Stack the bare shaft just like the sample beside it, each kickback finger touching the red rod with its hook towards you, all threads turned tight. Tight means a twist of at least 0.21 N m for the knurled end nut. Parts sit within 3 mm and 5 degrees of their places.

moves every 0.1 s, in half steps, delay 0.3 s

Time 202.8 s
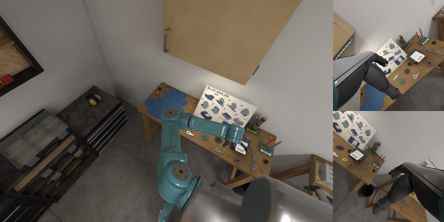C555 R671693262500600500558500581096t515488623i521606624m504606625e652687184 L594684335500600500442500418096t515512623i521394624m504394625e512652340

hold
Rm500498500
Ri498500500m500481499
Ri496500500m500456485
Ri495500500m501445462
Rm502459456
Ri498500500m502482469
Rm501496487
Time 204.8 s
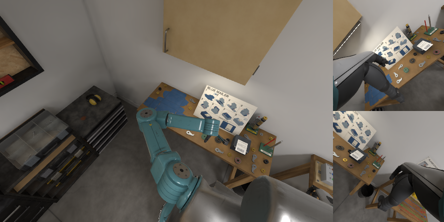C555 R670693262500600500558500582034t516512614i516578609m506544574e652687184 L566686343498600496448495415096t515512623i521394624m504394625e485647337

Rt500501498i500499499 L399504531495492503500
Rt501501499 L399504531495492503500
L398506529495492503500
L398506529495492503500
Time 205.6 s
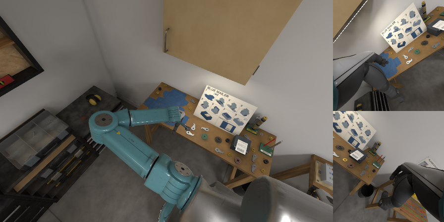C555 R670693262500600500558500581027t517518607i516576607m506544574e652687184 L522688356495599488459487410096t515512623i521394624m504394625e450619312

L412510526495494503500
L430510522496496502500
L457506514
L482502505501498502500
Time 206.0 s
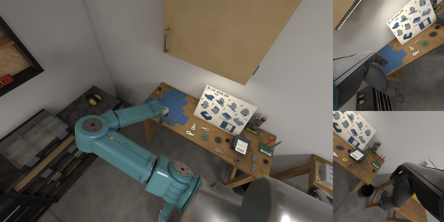C555 R670693262500600500558500581027t517518607i516576607m506544574e652687184 L500690362494599485464484408096t515512623i521394624m504394625e446610301

hold
hold
hold
B501501501
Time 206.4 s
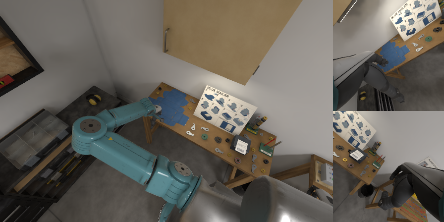C555 R670693262500600500558500581027t517518607i516576607m506544574e652687184 L493691364494599484466483408096t515512623i521394624m504394625e445608299

B503505503
B506510507
B510516510
B513521513
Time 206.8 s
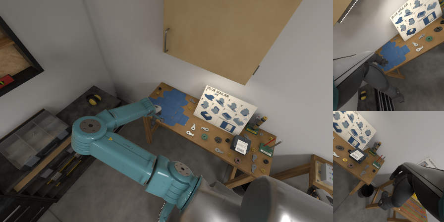C555 R670693262500600500558500582027t517518607i516576607m506544574e652687184 L492691364494599484466483407096t515512623i521394624m504394625e445608299

B516525516
B518529519
B521534522
B523538525
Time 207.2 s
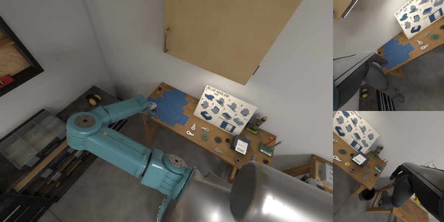C555 R666693275500600500555500584027t517518607i516576607m506544574e650687194 L484691370494599484469483406096t515512623i521394624m504394625e440608303

B525542527
B527545529
B529549532
B531552534
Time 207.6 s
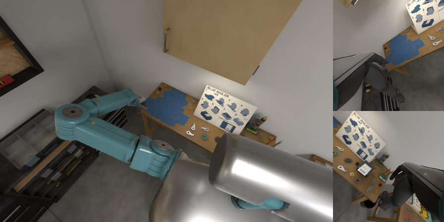C555 R655693299500600500549500587027t517518607i516576607m506544574e645687216 L467691382495599484476483404096t515512623i521394624m504394625e428608311

B533554535
B534556536
B534558537
B535560538
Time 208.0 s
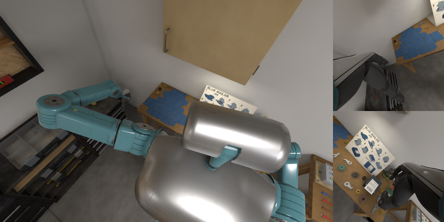C555 R636693333500600500540500592027t517518607i516576607m506544574e635687248 L441691395497599483486483402096t515512623i521394624m504394625e410608320

B536561539
B536561540
B536561540
B536561539
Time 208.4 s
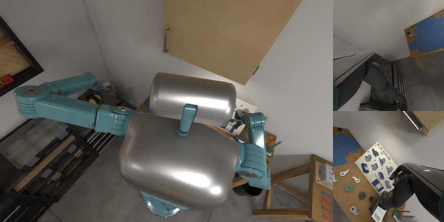C555 R610693369500600500528500596027t517518607i516576607m506544574e620687284 L409691408499599483498483401096t515512623i521394624m504394625e388608330

B536560539
B535559538
B534557537
B533555536
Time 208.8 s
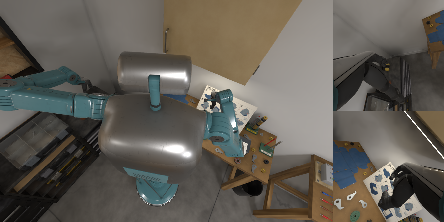C555 R578693403500600500516500599027t517518607i516576607m506544574e599687321 L374691417501599483510483402096t515512623i521394624m504394625e363608337

B531553534
B530550532
B528546530
B526543528
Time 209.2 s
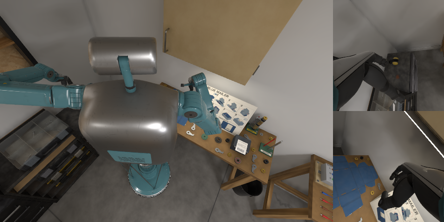C555 R546693432500600500505500600027t517518607i516576607m506544574e575687352 L341691422503599483521483404096t515512623i521394624m504394625e339608341

B524540526
B522536523
B519531520
B516526517
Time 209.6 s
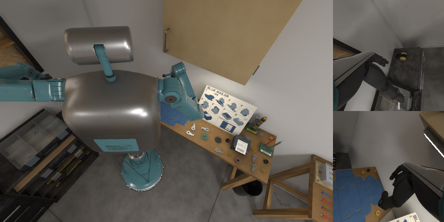C555 R517693451500600500496500600027t517518607i516576607m506544574e553687376 L314691423505599484530483406096t515512623i521394624m504394625e319608342

B514522515
B511517512
B508512508
B505507504
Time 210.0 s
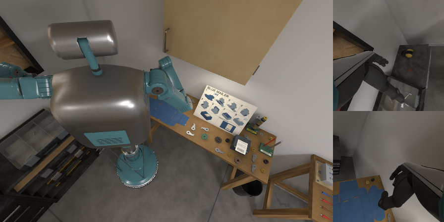C555 R497693463500600500490500599027t517518607i516576607m506544574e536687390 L296691422506599484536483408096t515512623i521394624m504394625e305608341

hold
hold
hold
hold
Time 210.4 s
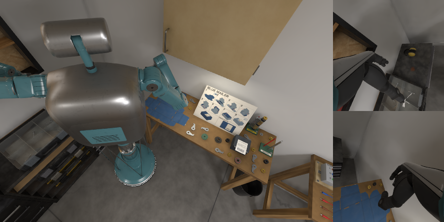C555 R490693467500600500487500599027t517518607i516576607m506544574e529687396 L290691421506599484538483409096t515512623i521394624m504394625e300608341

hold
E497500
E479498
E448494
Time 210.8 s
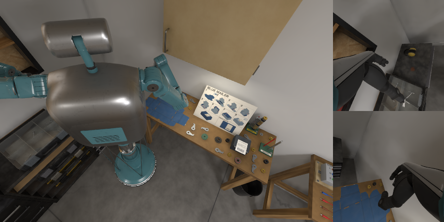C555 R490693466500600500487500599027t517518607i516576607m506544574e529687396 L290691421506599484538483409096t515512623i521394624m504394625e300608341

E416491
E396489
E395489
E413490
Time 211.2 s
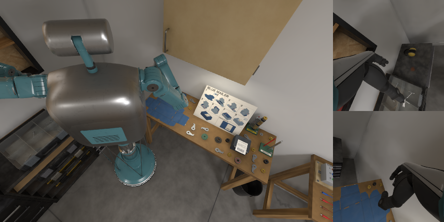C555 R490693466500600500487500599027t517518607i516576607m506544574e529687396 L290691421506599484538483409096t515512623i521394624m504394625e300608341

E445494
hold
hold
hold
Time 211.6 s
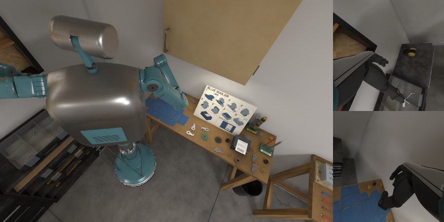C555 R490693466500600500487500599027t517518607i516576607m506544574e529687396 L290691421506599484538483409096t515512623i521394624m504394625e300608341

hold
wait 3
R500506500 L500506500
R500516500e504512500 L500516500e500506506
R500528500e508526503 L500528500e503514507
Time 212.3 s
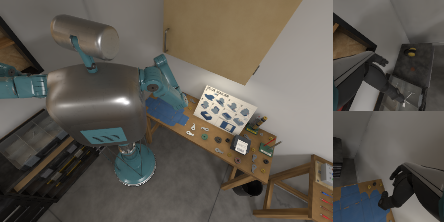C555 R490693466500600500487500599027t517518607i516576607m506544574e529687396 L290691421506599484538483409096t515512623i521394624m504394625e300608341

R500538500e506536504 L500538500e503526507
R501546502e506538498 L501546502e501532508
R500552500e506540493 L500552500e500534511
R500550500e505540496 L500550500e499534509
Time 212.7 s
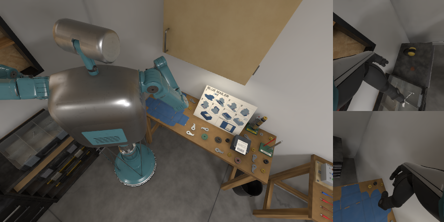C555 R490697466500600500487500599027t517518607i516576607m506544574e530690396 L290696421506599484538483409096t515512623i521394624m504394625e300609342

R500544500e503540501 L500544500e500534506
R500540500e503540503 L500540500e502534506
R500542500e503540503 L500542500e502534506
R500542500e503540501 L500542500e502534506
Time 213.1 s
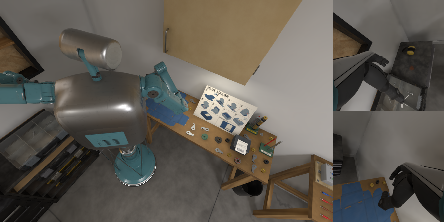C555 R490708467500600500487500599027t517518607i516576607m506544574e531699395 L290706421506599484538483409096t515512623i521394624m504394625e300617344

R500544500e503540501 L500542500e502534506
R500544500e503540501 L500544500e502534506
R500544500e503540501 L500544500e501534508
R500538500e504538505 L500538500e502532506
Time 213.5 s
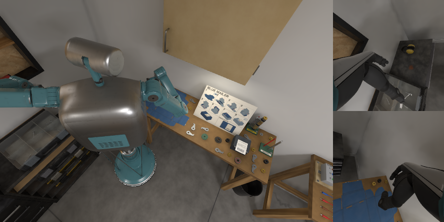C555 R490717467500600500487500599027t517518607i516576607m506544574e532708396 L290716421506599484538483409096t515512623i521394624m504394625e300624345

R502540499e503538503 L500540500e502532506
R502540499e503540503 L500540500e503532507
R500544500e503540503 L500544500e503534507
R498544501e503540503 L500544500e503534507
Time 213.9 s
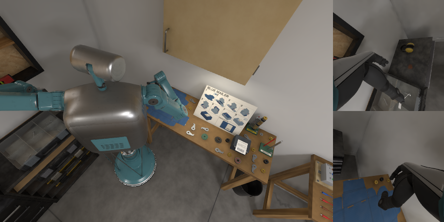C555 R490726467500600500487500599027t517518607i516576607m506544574e533716396 L290725421506599484538483409096t515512623i521394624m504394625e301631347

R500542500e505538502 L500542500e504530509
R500538500e511532506 L500536500e505526509
R501532502e511530513 L500530500e508524505
R501522502498500501500e507524512 L500520500e508514505
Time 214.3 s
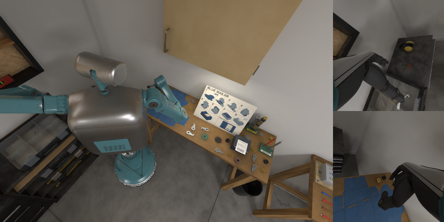C555 R490736467500600500487500599027t517518607i516576607m506544574e534725396 L290734421506599484538483409096t515512623i521394624m504394625e301639348

R500510500
L499502498
hold
hold
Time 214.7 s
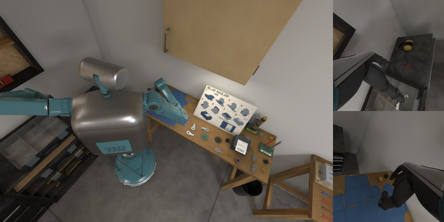C555 R490742467500600499488501599027t517518607i516576607m506544574e536732398 L290739421506599484538483409096t515512623i521394624m504394625e303643350

hold
R506522526500500506500
R511542551499500513500
R516560575497502520500
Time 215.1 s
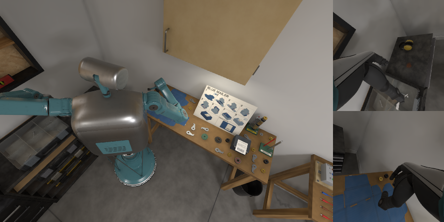C555 R490742467500600499487501599027t517518607i516576607m506544574e536732398 L290740421506599484538483409096t515512623i521394624m504394625e303643350

R518572592497502527500
R521580599498502529500
R521582601500502528500
R521582599501502530500
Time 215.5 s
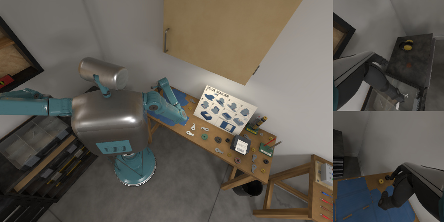C555 R492751479489599497488501599027t517518607i516576607m506544574e534733398 L290740421506599484538483409096t515512623i521394624m504394625e303643350

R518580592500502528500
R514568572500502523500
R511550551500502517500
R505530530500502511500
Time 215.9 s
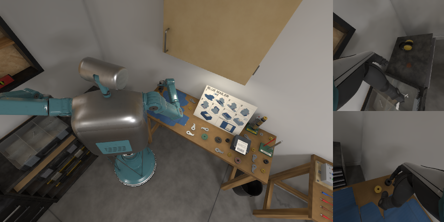C555 R496769500467594495488501599027t517518607i516576607m506544574e528736407 L290740421506599484538483409096t515512623i521394624m504394625e303643350

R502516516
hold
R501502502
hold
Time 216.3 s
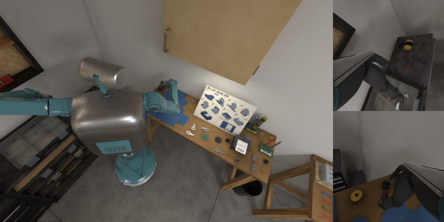C555 R497778509457590495489501599027t517518607i516576607m506544574e523735416 L290740421506599484538483409096t515512623i521394624m504394625e303643350

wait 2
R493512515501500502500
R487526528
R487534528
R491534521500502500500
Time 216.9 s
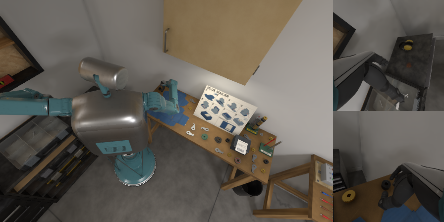C555 R497778510457590495489500599027t517518607i516576607m506544574e522735417 L290740421506599484538483409096t515512623i521394624m504394625e303643350

R496530512
R498524505
R500514500
Rm500500501
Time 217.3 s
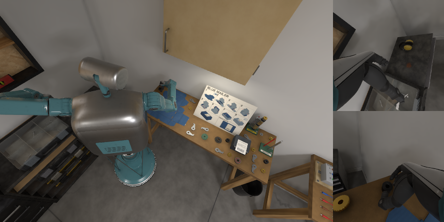C555 R495785515456590495490500599027t517518607i516576607m506544574e517734423 L290740421506599484538483409096t515512623i521394624m504394625e303643350

R500502500
hold
hold
R496500500t500503500i500497500
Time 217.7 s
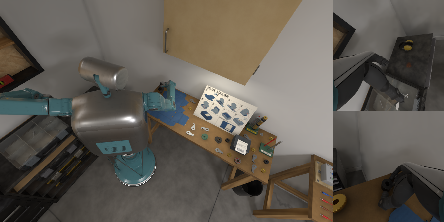C555 R495788516456590496490500600027t517518607i516576607m506543574e516734424 L290740421506599484538483409096t515512623i521394624m504394625e303643350

R493500498t500505500i500495500
hold
Ri501495500
Ri501495500
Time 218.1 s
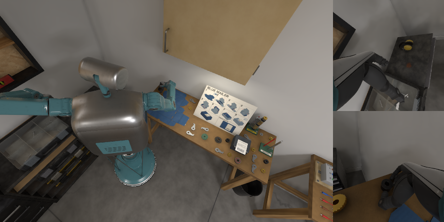C555 R494788516456590496490500600026t517519607i516575607m506543574e516734424 L290740421506599484538483409096t515512623i521394624m504394625e303643350

Ri500495500
Rt500503500i500495500
Rt500499500i500499500
Rt500503499i500497499m500500499
